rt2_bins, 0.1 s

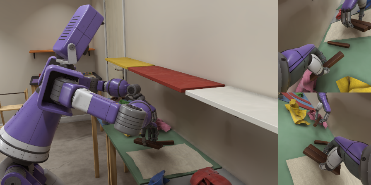R 458 -85 66, 1 1 -100, 78 63 1, 33, tips 15 21 124, 21 69 125, 4 69 125, -13 69 122. L 550 152 74, 0 0 -100, -66 75 0, 14, tips 16 -31 124, 21 -60 125, 3 -59 125, -13 -57 122. Base. Camera 17 -1287 605, 31 93 -22, 95 -32 -2

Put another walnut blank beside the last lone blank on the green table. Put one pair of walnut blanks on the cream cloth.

0 130 121 128 127 128 116 207 128 128 128 128 128 128 128 128 128 128 128 128 129 122 126 127 128 114 255 128 128 128 128 128 128 128 128 128 128 128 128 128 128 128
